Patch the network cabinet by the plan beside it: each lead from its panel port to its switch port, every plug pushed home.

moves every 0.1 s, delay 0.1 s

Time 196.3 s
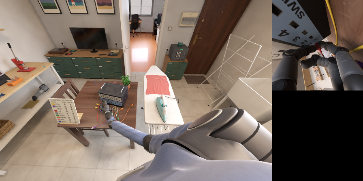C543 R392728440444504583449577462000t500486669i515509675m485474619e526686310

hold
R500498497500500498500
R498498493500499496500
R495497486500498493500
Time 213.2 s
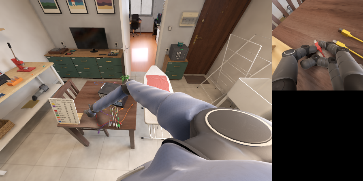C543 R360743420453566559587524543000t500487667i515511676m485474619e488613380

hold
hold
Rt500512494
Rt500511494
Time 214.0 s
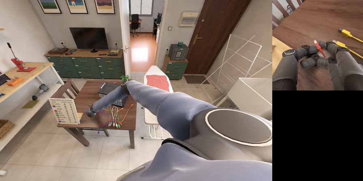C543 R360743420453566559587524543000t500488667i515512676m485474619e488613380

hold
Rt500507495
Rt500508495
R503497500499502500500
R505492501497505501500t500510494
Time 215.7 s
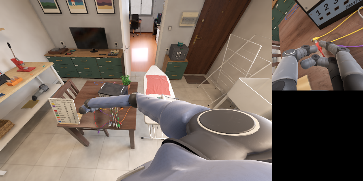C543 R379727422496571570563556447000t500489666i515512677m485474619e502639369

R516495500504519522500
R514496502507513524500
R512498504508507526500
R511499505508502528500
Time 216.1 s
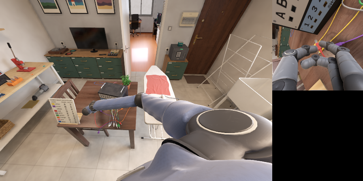C543 R385726423488564576528576441000t500489666i515513677m485474619e513637375

R510501506509500529500
R510502507509499530500
R508503507509499529500
R508503508508499529500e484487504
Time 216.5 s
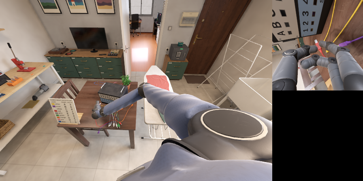C543 R388726427465544583493587451000t500489666i515513677m485474619e515622385

R506503512508499526500
R507504518507500521500
R504502517505500515500
R503502509503500509500e497517489
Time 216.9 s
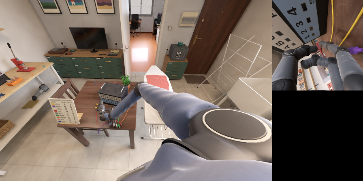C543 R391728433454525585466584457000t500489666i515513677m485474619e510623383

R501499504502500505500e502516491
R501500501e503515493
R500499500501500501500e502510495
hold
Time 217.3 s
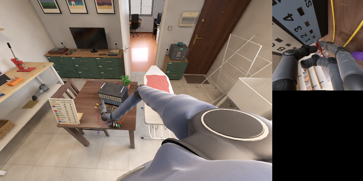C543 R391728435453521586462583459000t500489666i515513677m485474619e511627380

R500499498501500500500
hold
hold
R501500502503499501500
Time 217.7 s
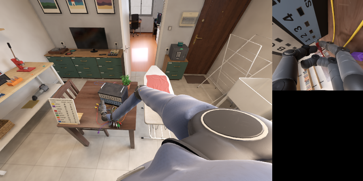C543 R391728435453520586462583459000t500489666i515513677m485474619e510628380

R503501504505498501500e498513491
R503501504506498502500e500516489
R503500503505499502500e500516489
R501499502504499501500
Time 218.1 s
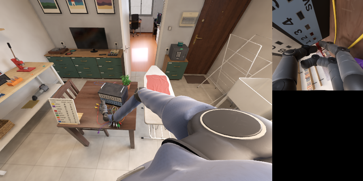C543 R392729437451513586461585464000t500489666i515513677m485474619e510632377

R502499500e502511493
R501499500502500500500e503509494
hold
hold
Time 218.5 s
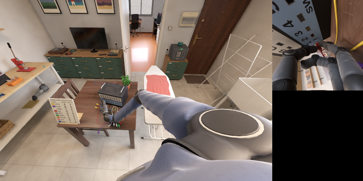C543 R392729438450511586461586466000t500489666i515513677m485474619e510635375

R500498498
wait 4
R500497499499499500500
R500497500499499499500
R499497501
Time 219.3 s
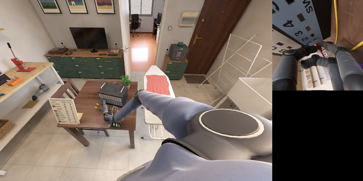C543 R393729438450512586461585465000t500489666i515513677m485474619e511634376

R498498500
R499497500
R501497500
R502498499
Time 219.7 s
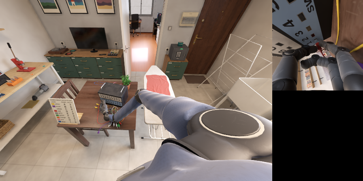C543 R392728439450512586462586465000t500489666i515513677m485474619e512633376

R502499499
R500499499
R499499500
R498498500
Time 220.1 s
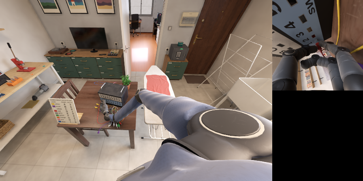C543 R393729439450512586462586465000t500489666i515513677m485474619e512634376

hold
R499497500499500498500
R500497500499500497500
R502497500500500499500
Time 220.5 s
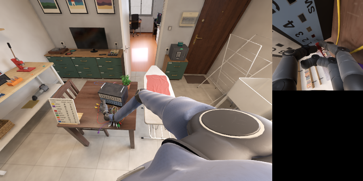C543 R393728439450514586463586465000t500489666i515513677m485474619e512633377

R502499499501500502500
R501499500501500504500
R499499500501500504500e500513491
R500499500500500501500e505511493
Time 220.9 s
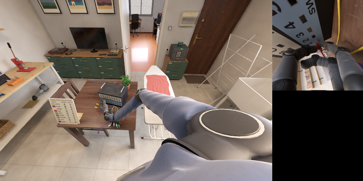C543 R393728439449512585460585465000t500489666i515513677m485474619e512635376

R500498500500500498500e507506498
Re505502499
hold
hold
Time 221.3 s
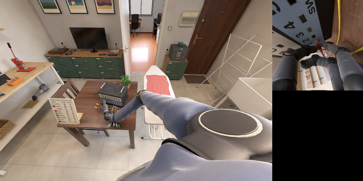C543 R393728439450513585461585465000t500489666i515513677m485474619e514636375

hold
R499498501499500497500
R499498502499500495500
R501498502501500500500
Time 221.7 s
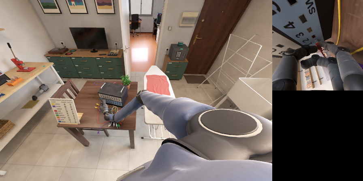C543 R393728440450514585464586464000t500490665i515514677m485474619e515635377

R501499502502500506500
R500499502501500502500
R499498503499499495500
R500498503500499498500t500496504
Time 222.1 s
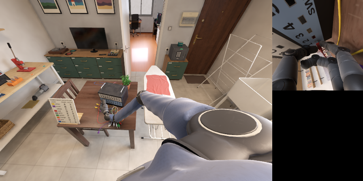C543 R393729440450513585463586465000t500490665i515515677m485474619e515635376

R502498503502500505500t500495504
R501499501501500504500t500495504
R500497502500500499500t500498500
Rt500502497
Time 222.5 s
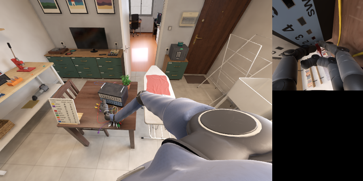C543 R393729441449512585461585465000t500485669i515511676m485474619e515637375

R500496501
hold
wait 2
R500497501
R501497501500500499500
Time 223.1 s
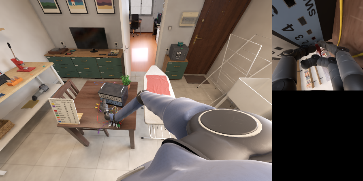C543 R393729441449513585462586465000t500485667i515510676m485474619e515636375

R501497501500500498500
R500498502501500500500t500504501
R500498502501501502500t500508499
Rt500511497
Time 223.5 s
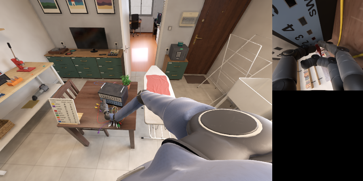C543 R393730441449513585463586465000t500485667i515510675m485474619e515637375

R501497502t500514494
R501498503501500499500
Rt500511494
R500499502
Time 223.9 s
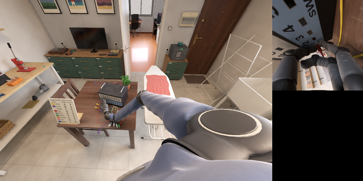C543 R393729442449512585462586465000t500488668i515512676m485474619e515637375

hold
hold
Rt500485502i500508499
Rt500487502
Rt500489500i500508499
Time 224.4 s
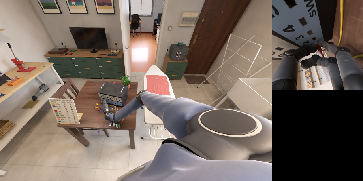C543 R393729442450512585462586465000t500484668i515514675m485474619e514637375

R501497501500500500500t500489499i500512502
Rt500490498i500506502
Rt500490498i500503502
R501497502t500488499i500499501
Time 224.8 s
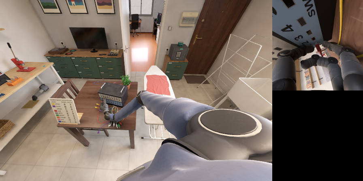C543 R393729441450512586462586465001t500476665i515525677m485474619e515637375

Rt500485501
Rt500481504
Rt500480506i500499500
Rt500482507
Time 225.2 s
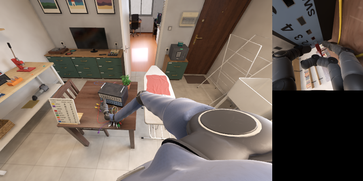C543 R393730441450512586462586466010t500467664i515524677m485474619e514637375

Rt500487508
Rt500492508
Rt500495508
Rt500497506
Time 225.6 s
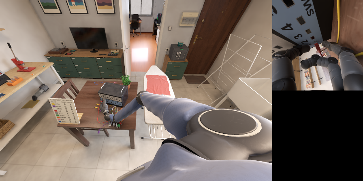C543 R393729440450512586462586466009t500467669i515523677m485474619e514637375

R507497501500499498500t500498502
R515496493501499495500e511489511
R518494486506498483500t500497501e508479517
R513491481513497468500e497470520
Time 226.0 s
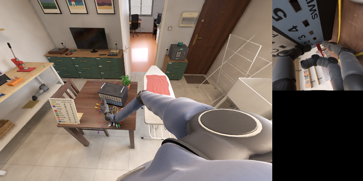C543 R398729438450513586468589468009t500467671i515523677m485474619e517633378

R505490477517495458500t500500501e485464520
R500490476518494454500i500500501e479461518
R496490477517494453500e477460515
R495490478517493453500e479463512
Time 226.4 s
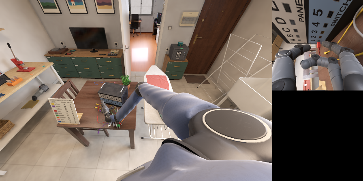C543 R400726430453520586527596492010t500466672i515523678m485474619e507616386

R494490478516492453500
R494492478515491453500
R492497482515490453500
R488505487514489453500
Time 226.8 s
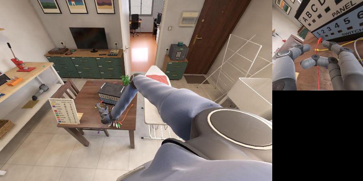C543 R398724422459528587580557519010t500466672i515523678m485474619e500604389

R487511494513488453500
R488514501512487453500e498511495
R489514505511486454500e495510494
R490515505510485455500
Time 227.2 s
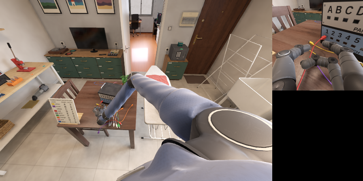C543 R393729421465536586590490541010t500466672i515523678m485474619e496606387

R493509504507489468500
R496503501503495484500
hold
hold
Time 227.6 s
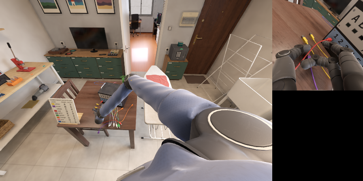C543 R391733423468541585573453550010t500466672i515523678m485474619e493606385

hold
Rt500490501i500505500m500501506
Rt500504498i500513501m500506512
Rm500507513
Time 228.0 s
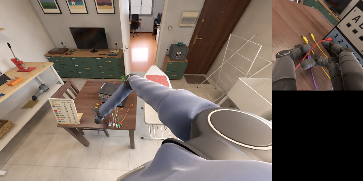C543 R391733423468542585573454550015t500462673i515525678m485475622e493606385

Rt500508497i500513500m500508512
Rt500504497i500513499m500509512
Rt500502498i500511499m500510512
Rm500510512
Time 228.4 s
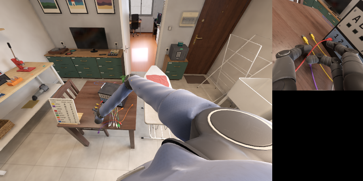C543 R391733423468542585573454550020t500470669i515541678m485485638e493606385

Rm500511511
Rm500512511
Rm500513510
Rt500501499m500513509
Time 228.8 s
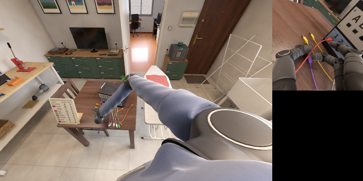C543 R391733423468542585573454550028t500471668i515546678m485498652e493606385

Rm500514509
Rt500490500m500493501
Rt500501499m500507506
Rm500516507
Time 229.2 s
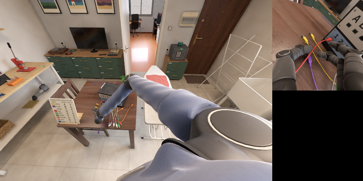C543 R391733423468542585573454550036t500467668i515546678m485506660e493606385

Rt500505499m500516507
Rt500499503m500516506
Rt500491508m500515505
Rm500514504
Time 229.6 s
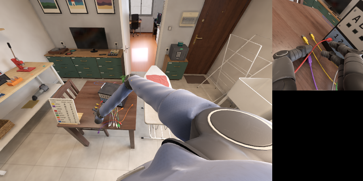C543 R391733423468542585573454550042t500470669i515546678m485524669e493606385

Rt500492505m500511504
Rt500496502m500508503
Rm500506503
Rm500506503
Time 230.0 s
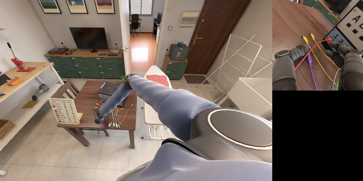C543 R391733423468542585573454550059t500461676i515546678m485539674e493606385

Rm500505503
Rm500505503
Rt500511500m500504502
Rt500514501
Rt500514501
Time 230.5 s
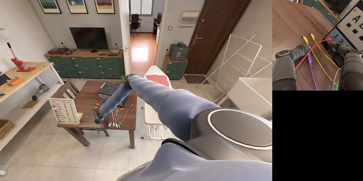C543 R391733423468542585573454550055t500468677i515546678m485546678e493606385

Rt500514500
hold
Rt500506499
hold
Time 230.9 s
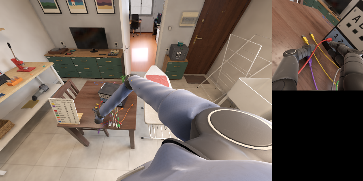C543 R391733423468542585573454550041t500482676i515546678m485546678e493606385

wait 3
R496498503500501500500
R492496507
R489496509
R489497508
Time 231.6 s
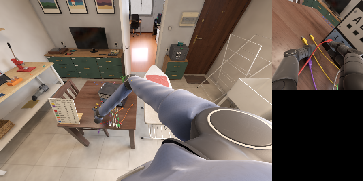C543 R389732425469542585574454549041t500482676i515546678m485546678e492606384

R490500506
R491503502
R491505501
R491505501
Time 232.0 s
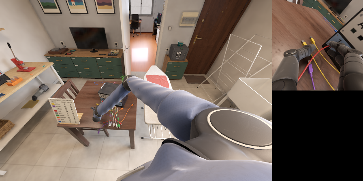C543 R384734427469542585574454549041t500482676i515546678m485546678e489608382

R495503503
R499500503
R502498504
R502498504
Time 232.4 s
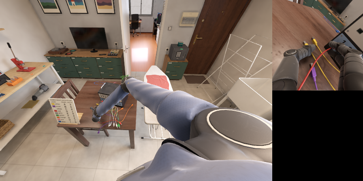C543 R383735429469542585574454549041t500482676i515546678m485546678e488609381

R501498503
hold
R500498501i500503500m500502500
R501498501i500504501m500503501
